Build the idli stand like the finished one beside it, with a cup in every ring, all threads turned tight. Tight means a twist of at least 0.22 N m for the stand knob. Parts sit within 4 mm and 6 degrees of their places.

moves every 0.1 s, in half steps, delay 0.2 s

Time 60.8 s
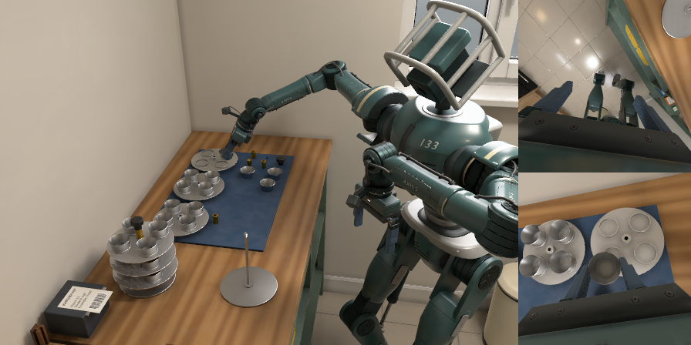C531 R459733683445583508515500599051e560665689 L562698505500600501454499589110e606649444

R446504583500508500500
R453506573500508500500
R466508553
R479510536502504500500
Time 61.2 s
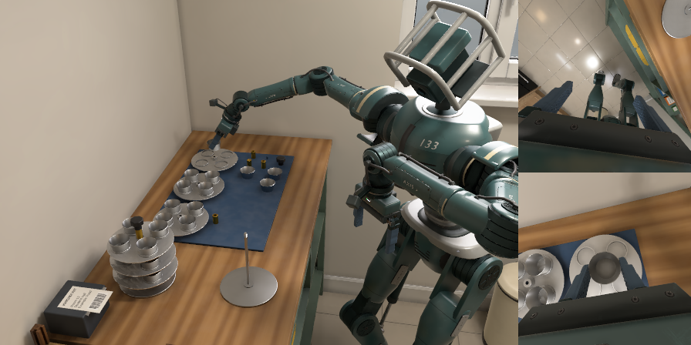C531 R446732701446583511521500598051e548668684 L562698505500600501454499589110e606649444

R489508518
hold
R500500502
hold
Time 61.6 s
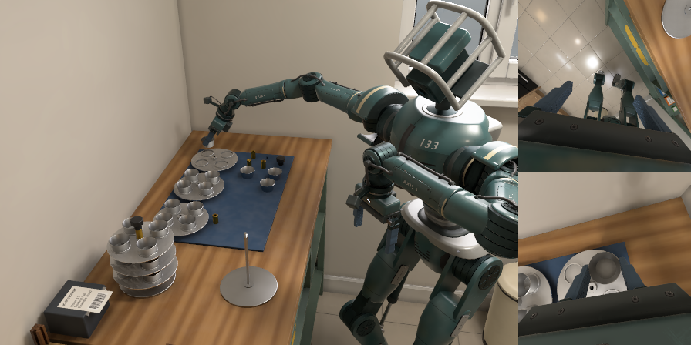C531 R441734709446583513523500597051e541671680 L562698505500600501454499589110e606649444

hold
R497512497
R493522494
R493528496
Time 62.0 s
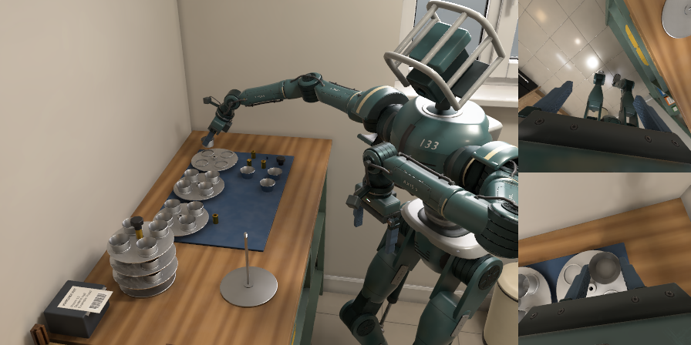C531 R441734709446583513524500597051e540671680 L562698505500600501454499589110e606649444

R498526500
R502526500
R502524500
R500516500
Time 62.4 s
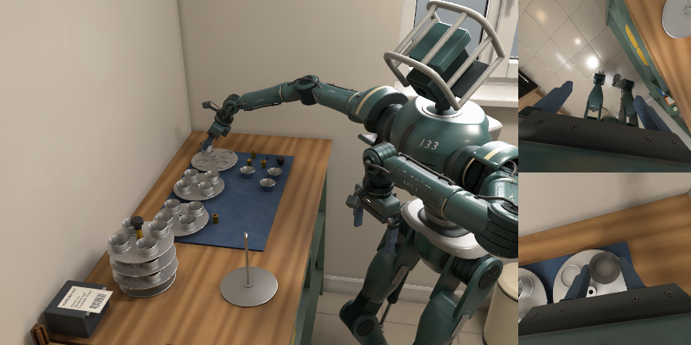C531 R440739709446583513524500597051e538673678 L562698505500600501454499589110e606649444

R498508500500500500513
R500502500
hold
hold
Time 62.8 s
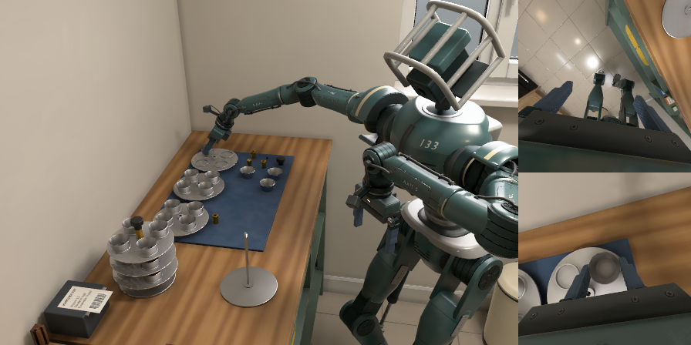C531 R440743708446583513524500597052e537674677 L562698505500600501454499589110e606649444

R500498500
R500484500
R503468497
R517462482500498498500
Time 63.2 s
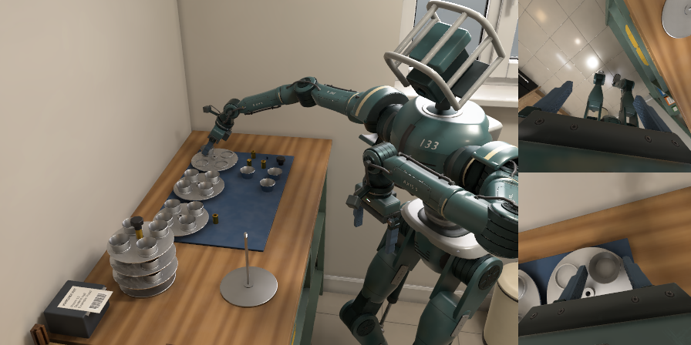C531 R440743708446583513524500597064e537674677 L562698505500600501454499589110e606649444

R534466461499498496500
R556476442497498495500
R572486427498496493500e577478540
R580494417498494491500e577482532
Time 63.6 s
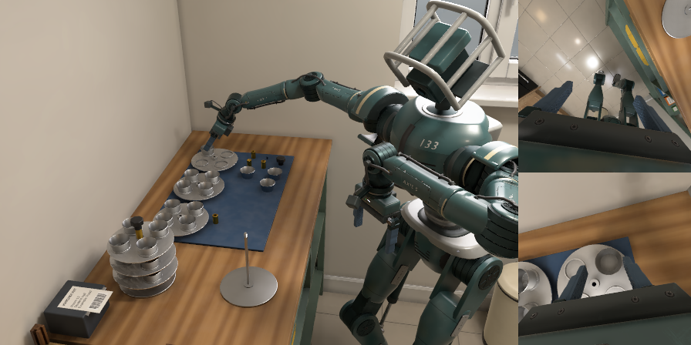C531 R443736705447584513523499597064e544670682 L562698505500600501454500589110e606649444

R583502416498494491500
R583508416496496491500
R581512415496496491500
R575516422498496491500
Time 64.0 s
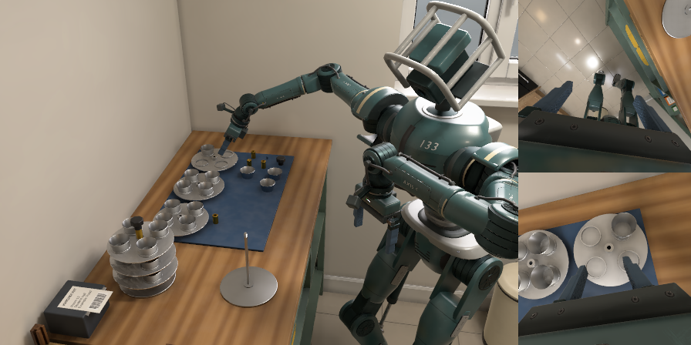C531 R462734687451587510519499598064e562665689 L562698505500600501454500589110e606649444

R566522432498496491500e528490505
R550526449498496493500e519500505
R531524468e508502502
R514514485
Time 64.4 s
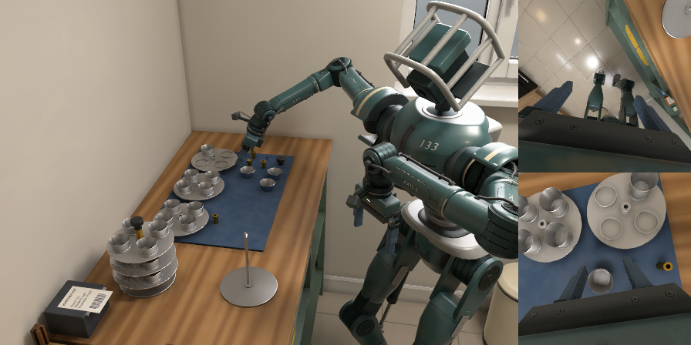C531 R477738672456589508517499599064e568662691 L562699505500600501454500589110e606649444

hold
R500500500
hold
hold
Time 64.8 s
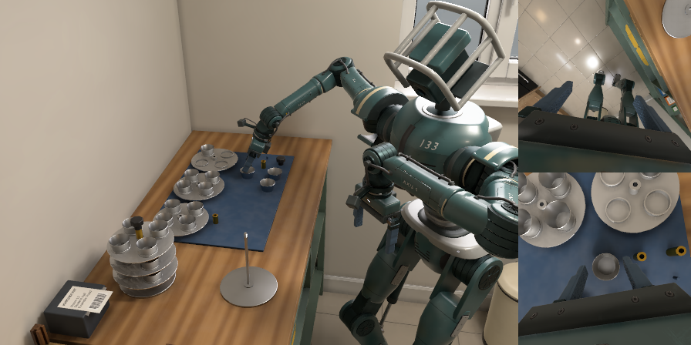C531 R479740669456590507516499599064e568662691 L562699505500600501454500589110e606649444

hold
R500514500
R500528500
R500534500
R500530500
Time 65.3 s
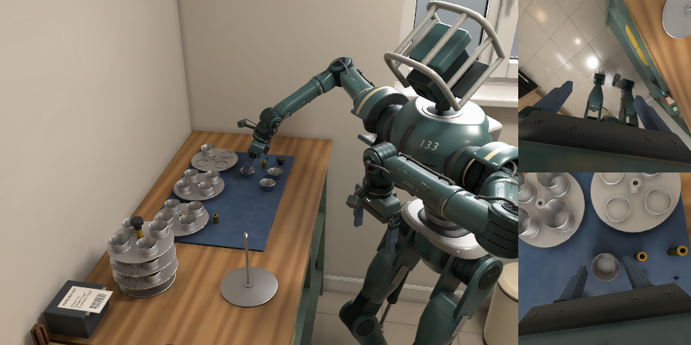C531 R479742669457590507516500599064e568662691 L562698505500600501454499589110e606649444

R502518500
hold
hold
R500500500500500500479
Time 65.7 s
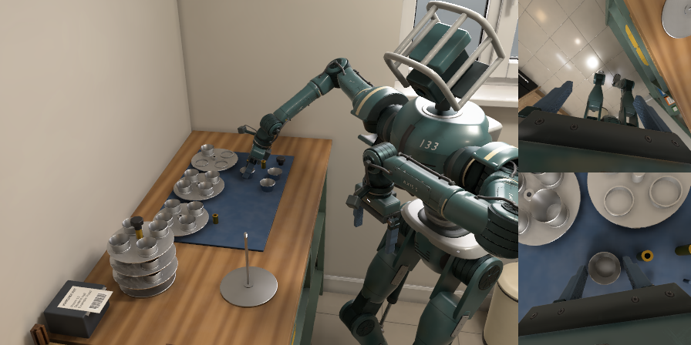C531 R480747669457590507516500599064e565663690 L562698505500600501454499589110e606649444

hold
hold
hold
hold
hold
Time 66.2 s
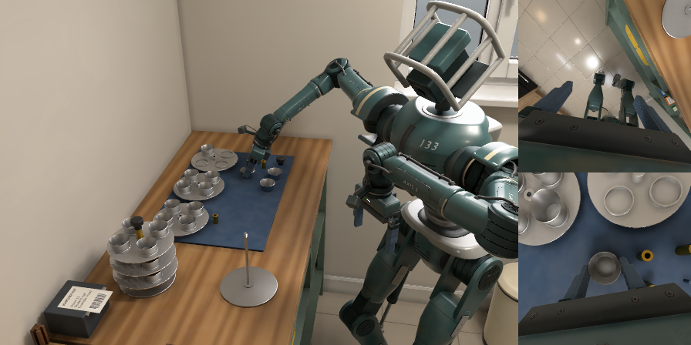C531 R480747669457590507516500599053e565663690 L562698505500600501454499589110e606649444

R500496500
R498482500
R496466501
R486456507
R472452514
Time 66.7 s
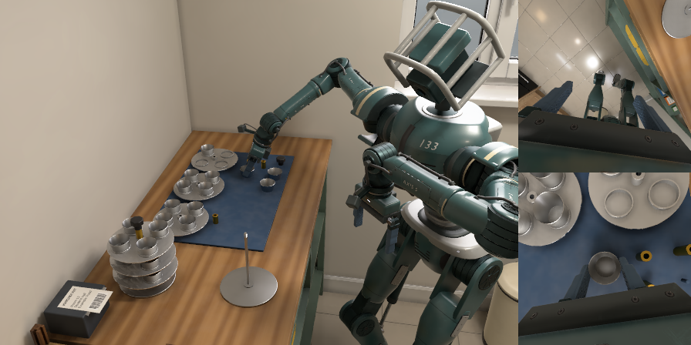C531 R479744669457590507516500599053e566662690 L562698505500600501454500589110e606649444

R444458525
R421466536
R409478543
R406484547500498500500
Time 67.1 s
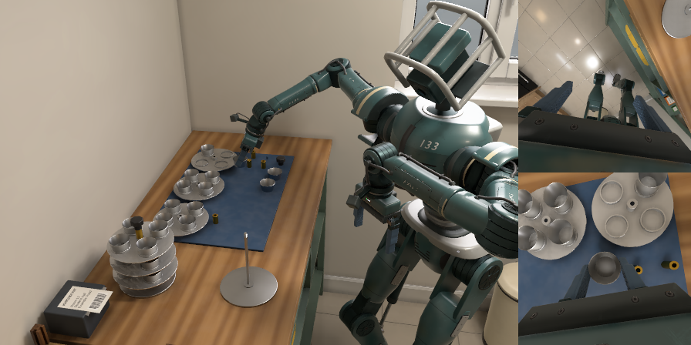C531 R471735673457590507516500599053e565663690 L562698505500600501454499589110e606649444

R404490546
R404496546
R413502542502500500500
R424504539
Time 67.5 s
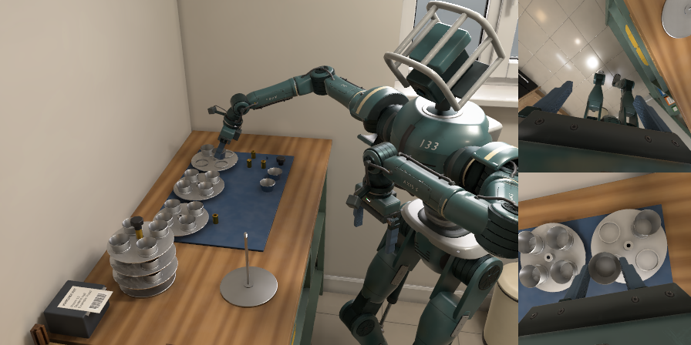C531 R451732682457590506515501599053e551667685 L562698505500600501454499589110e606649444

R444506527
R463508517
R481508510
R495504505
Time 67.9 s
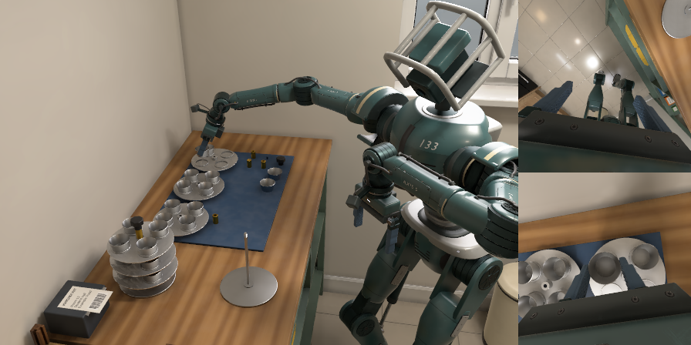C531 R437734688457590506514500599053e535673676 L562698505500600501454499589110e606649444

hold
hold
R502512500
R504524499
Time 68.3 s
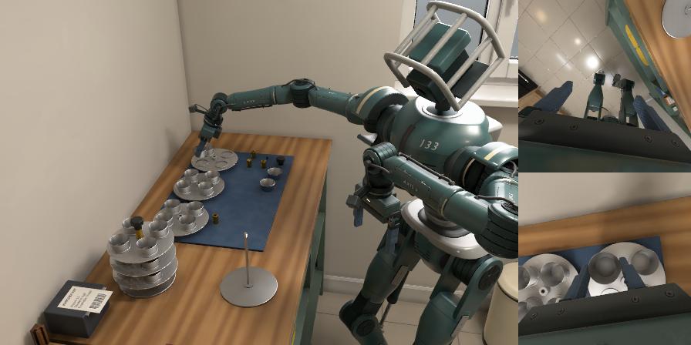C531 R435734689457590506515500599053e533674674 L562698505500600501454499589110e606649444

R502528499
R500526500
R500526500
R500524500
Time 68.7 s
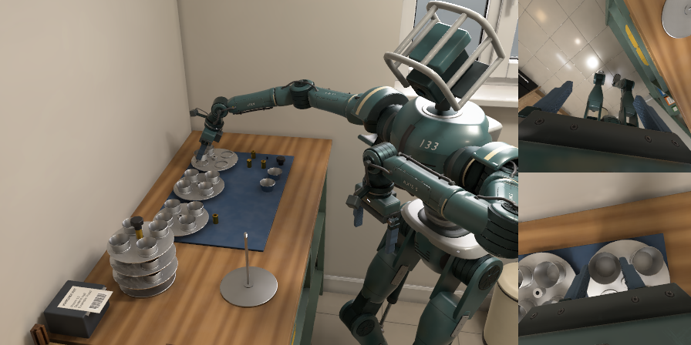C531 R436739689457590506515500599053e532675673 L562698505500600501454499589110e606649444

R502514500
R500508500500500500511
hold
hold
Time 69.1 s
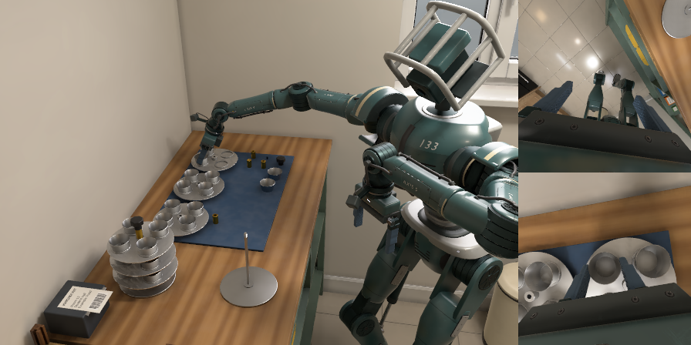C531 R436743689457590507515500599053e532676673 L562698505500600501454499589110e606649444

hold
hold
hold
hold
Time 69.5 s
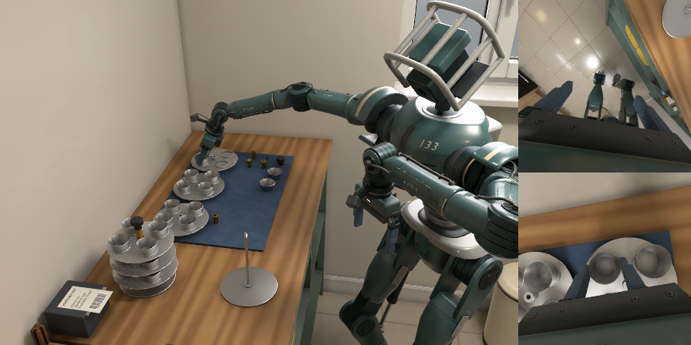C531 R436743689457590506515500599061e532676672 L562698505500600501454499589110e606649444

hold
R500498500
R500484500
R502470499
R517466488
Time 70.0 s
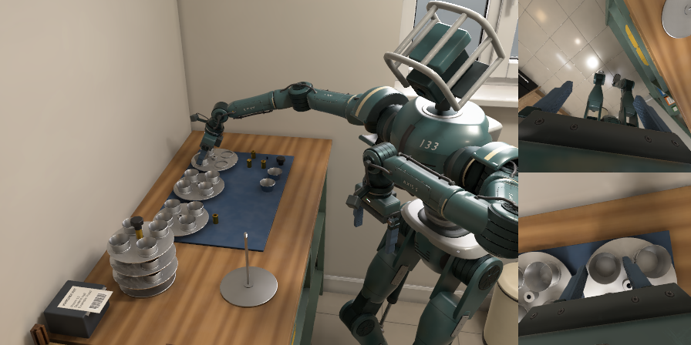C531 R436743689457590507515500599064e532676672 L562698505500600501454499589110e606649444

R537470474500498498500
R558476459
R575484447499498496500
R587492439498496493500
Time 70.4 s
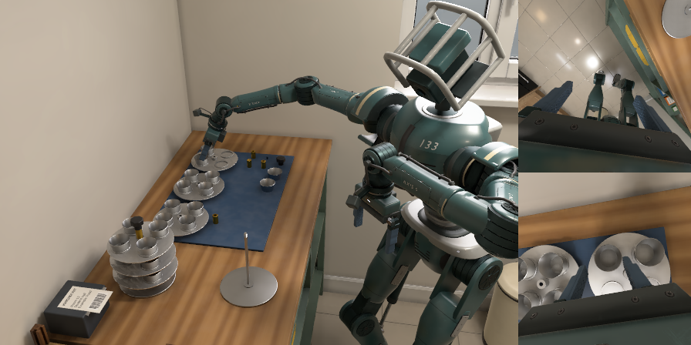C531 R443735684457590506514499599064e540671680 L562698505500600501454500589110e606649444

R593496434e569478536
R591498432499496496500e565484529
R591502432497496495500e560488523
R593504434498496493500e555486518
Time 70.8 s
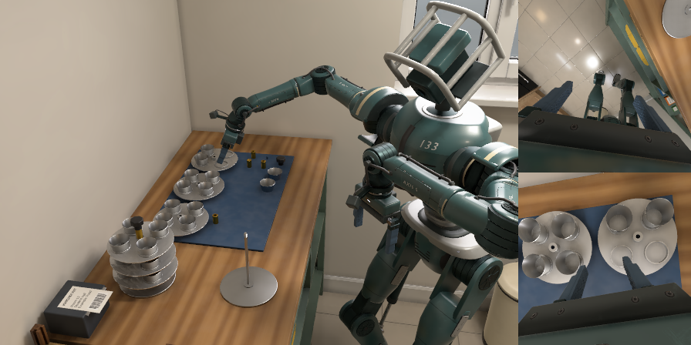C531 R462734671460591505511499599064e555667687 L562699505500600501454500589110e606649444

R593508434498496493500e547482512
R593510433500496494500e545484511
R591512434499496496500
R583514440499496496500
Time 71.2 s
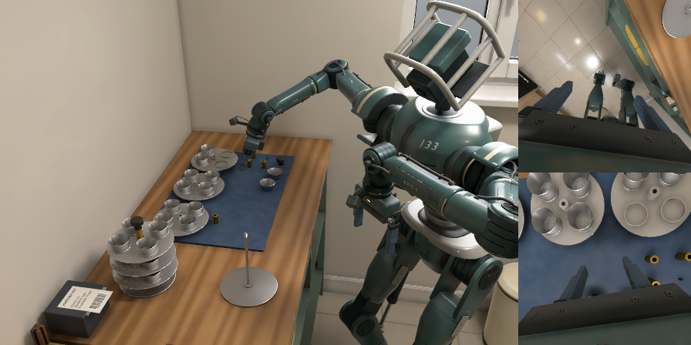C531 R479735660463593504509500600064e563664690 L562699505500600501454500589110e606649444

R573520448
R553520462499498496500
R533520475
R516512487
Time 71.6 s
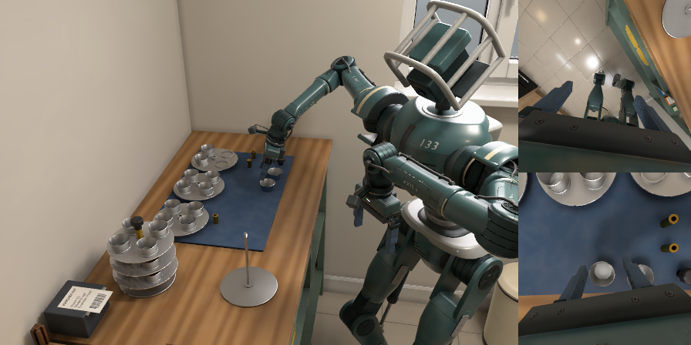C531 R495738648465594503507499600064e569661691 L562698505500600501454500589110e606649444

hold
hold
hold
hold
R498514501
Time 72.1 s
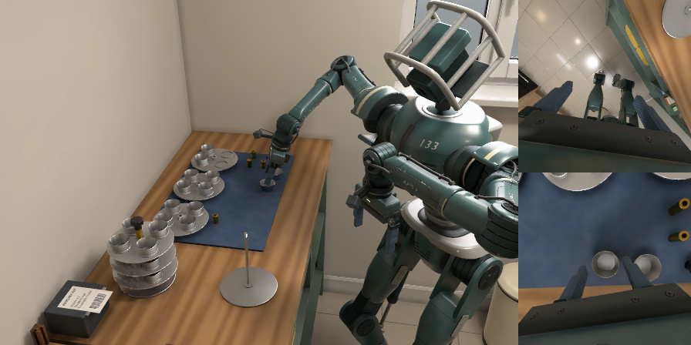C531 R498740646466594503506499600064e570661691 L562698505500600501454499589110e606649444

R498530501
R498534501
R500530502
R500518500
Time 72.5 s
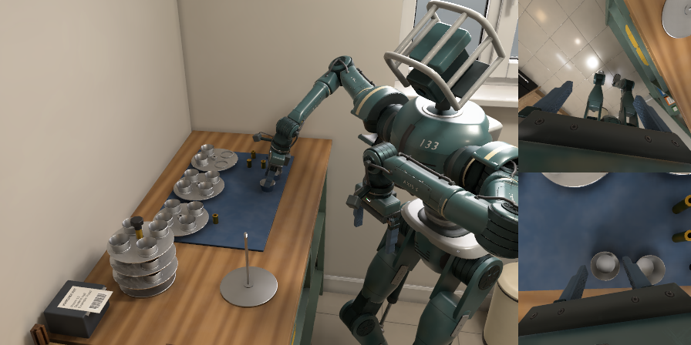C531 R498745646466594503506499600064e567661691 L562698505500600501454499589110e606649444

hold
hold
R500500500498500500479
hold
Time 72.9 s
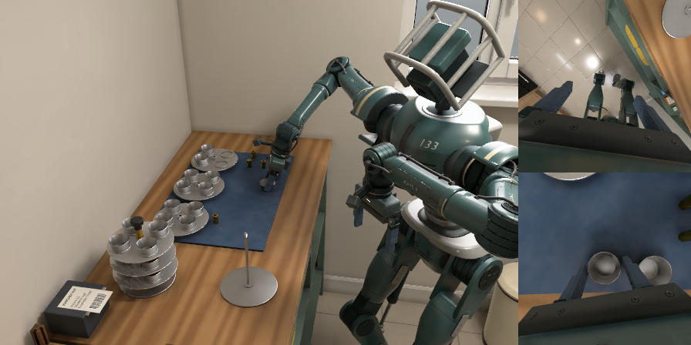C531 R498747646466594503506499600064e566662690 L562698505500600501454499589110e606649444

hold
hold
R500496500
R500482500
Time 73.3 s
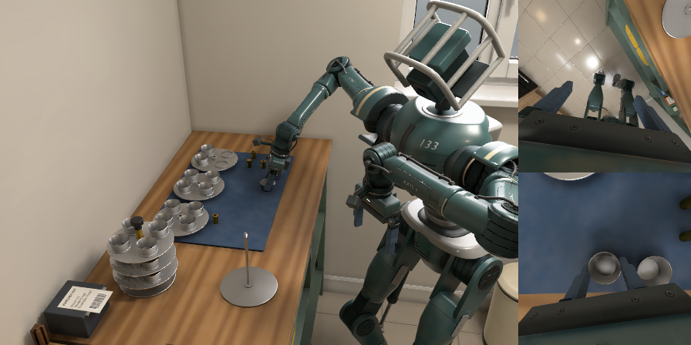C531 R498747646466594502506500600052e566662690 L562698505500600501454499589110e606649444

R498468501
R491460510
R484456525500502500500e522500503
R469462550502506500500e518500502
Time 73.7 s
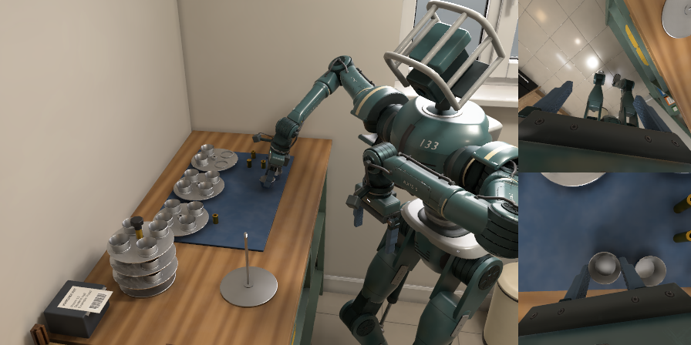C531 R498743647466594502506500600052e568661691 L562698505500600501454499589110e606649444

R456468569502506500500e506502500
R447478582500508498500e498506500
R441482586500508500500
R443488589500510500500
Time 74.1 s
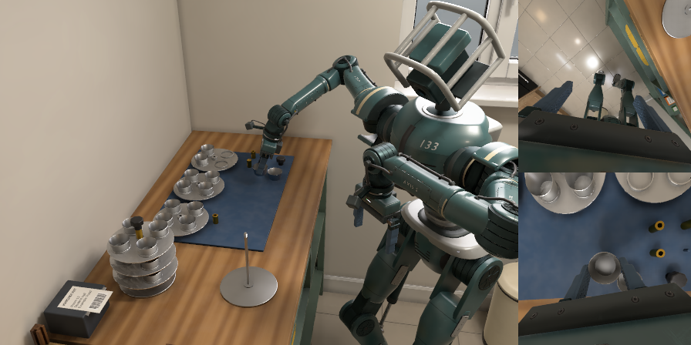C531 R489735660467594504511500599052e571661691 L562698505500600501454499589110e606649444

R445490589502510500500
R442494591502510500500
R443496589502508500500
R443498589501508502500
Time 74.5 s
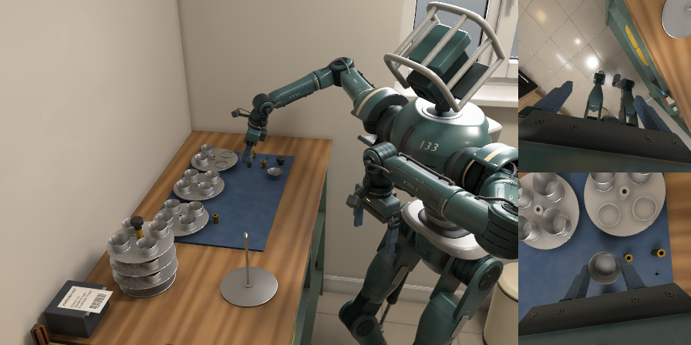C531 R476733678467594506517500598052e566663690 L562698505500600501454499589110e606649444

R443500587501508502500
R449502580502508500500
R456506569502508500500
R466508553502506500500
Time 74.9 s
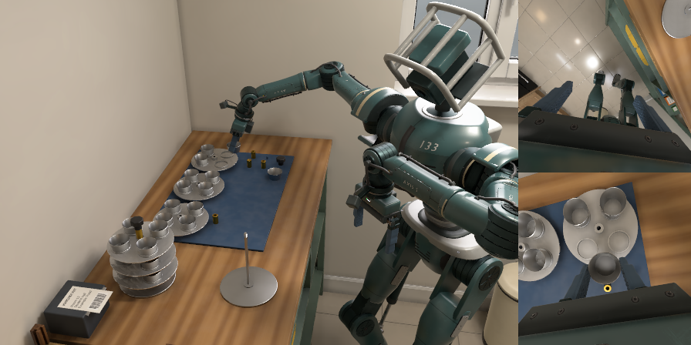C531 R466732694467594507522500597052e559665689 L562698505500600501454499589110e606649444

R477508535
R489506518500502500500
hold
R500500500
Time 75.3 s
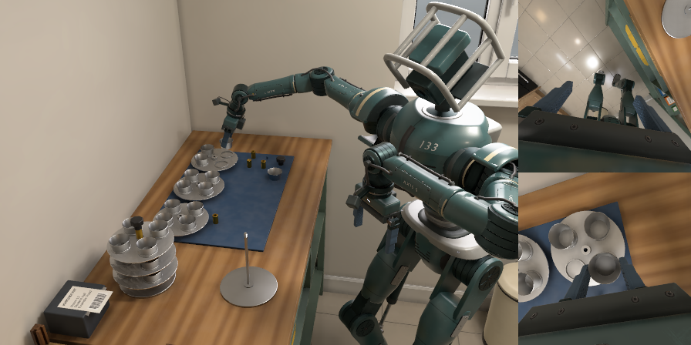C531 R459734704467594509526500597052e550668685 L562698505500600501454499589110e606649444

hold
R500502498
R500512498
R500522498
R500528500
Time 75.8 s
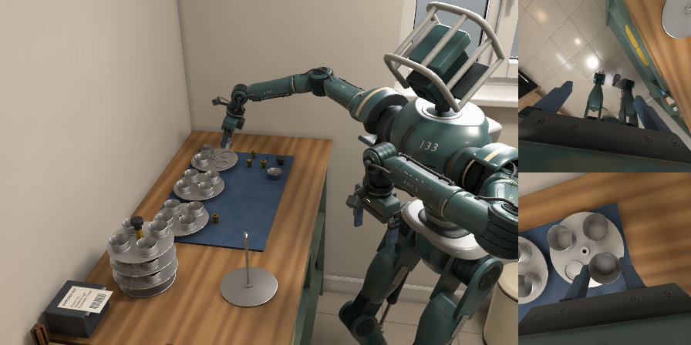C531 R459735704467594509526500597052e549668685 L562698505500600501454499589110e606649444

R500528500
R500524500
R500522500
R500516500
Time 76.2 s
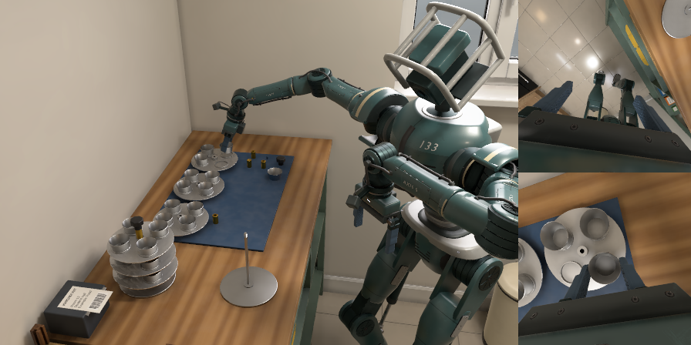C531 R459740704467594509526500597052e548669684 L562698505500600501454499589110e606649444

R502510500500500500512
hold
R500500500
hold
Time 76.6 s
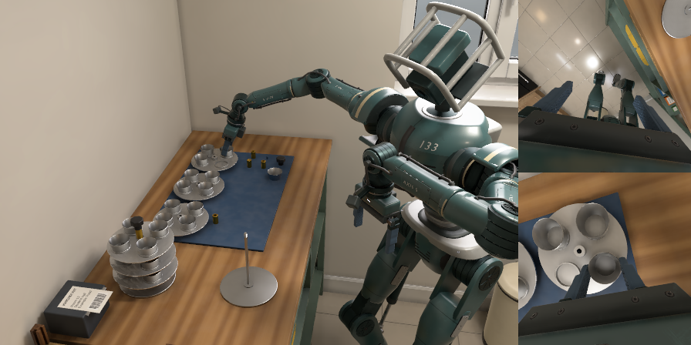C531 R459743704467594509526500597055e548670684 L562698505500600501454499589110e606649444

R498498500
R500484500
R503470497
R516464487
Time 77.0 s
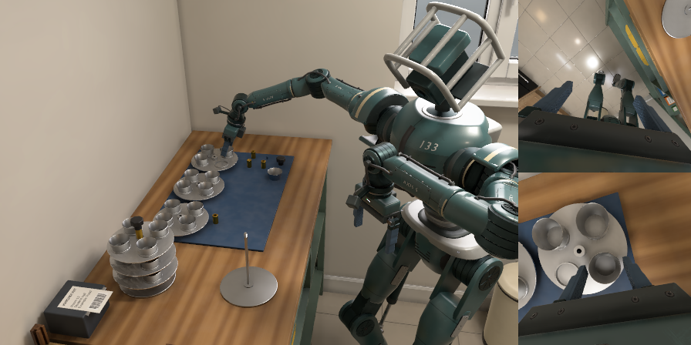C531 R459743704467594509526500597064e547670684 L562698505500600501454500589110e606649444

R529468474
R550476457500498500500e558482523 Le498500500
R566482442e572482524
R575490432500498500500
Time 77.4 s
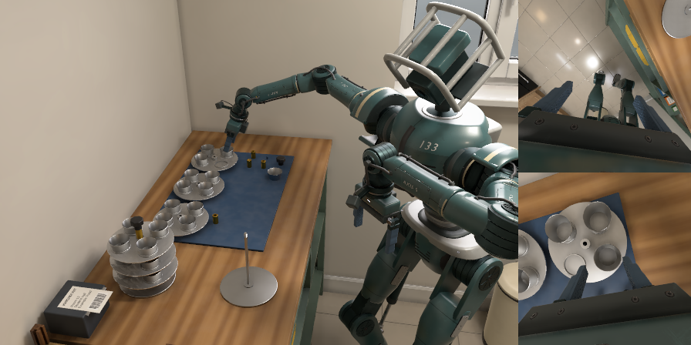C531 R463736700467594509526500597064e553667686 L562698505500600501454500589110e606649444

R580496427
R580502427498498500500
R582504428498498500500
R581508430498496500500e557486504
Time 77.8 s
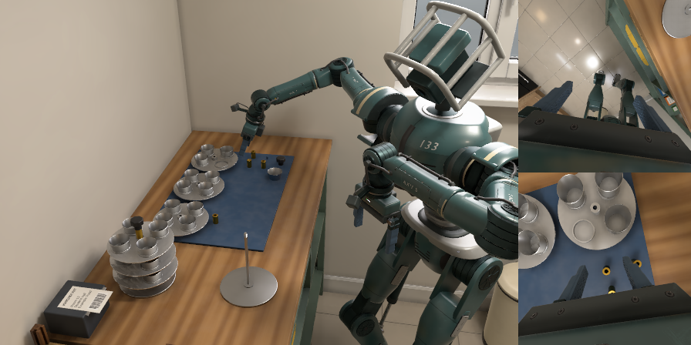C531 R479734686467594509525499597064e567662691 L562698505500600501454500589110e606650444

R580512429
R572516435
R563520446
R545520460
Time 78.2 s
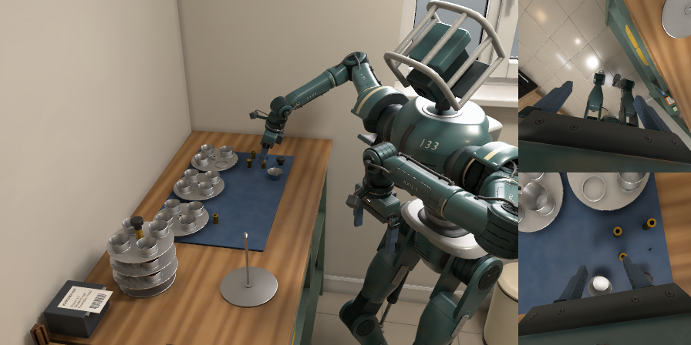C531 R496736672466594508523500597064e580658692 L562698505500600501454500589110e606649444

R529520476499498498500
R513514489
hold
hold
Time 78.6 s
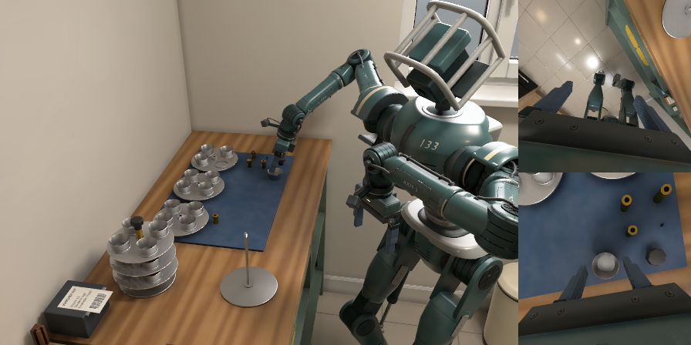C531 R505740665467594508522500598064e584656692 L562698505500600501454500589110e606649444

hold
R498514500
R498528500
R500534500
R500530502
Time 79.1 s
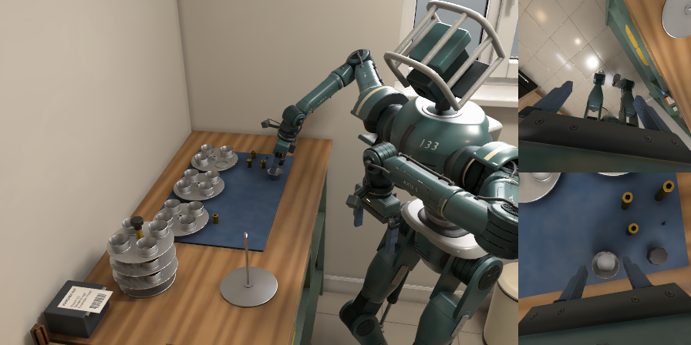C531 R505741665467594507522500598064e583656692 L562698505500600501454499589110e606649444

R500518500
hold
hold
R502500500502500500479
